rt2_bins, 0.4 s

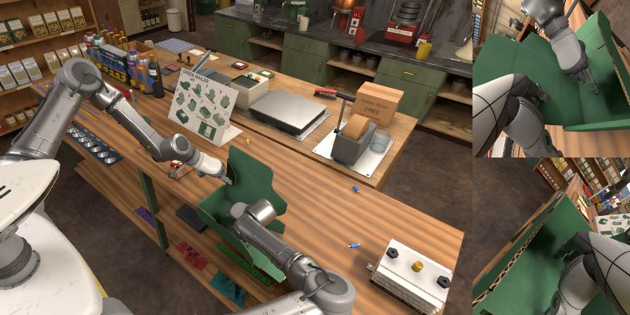R 627 -13 13, 24 1 -97, 5 100 2, 75, tips 9 -11 132, 16 112 134, 6 47 80, -11 43 72. L 648 134 150, 37 18 -91, -43 90 0, 73, tips 9 10 133, 18 -111 134, 7 -47 80, -11 -44 72. Base. Camera 101 -423 935, 58 48 -65, 64 -77 0

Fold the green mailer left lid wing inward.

0 128 128 128 128 128 128 109 128 128 128 128 128 128 128 128 128 128 128 128 131 126 128 129 124 127 75 128 128 128 127 132 129 128 128 128 128 128 128 128 128 128
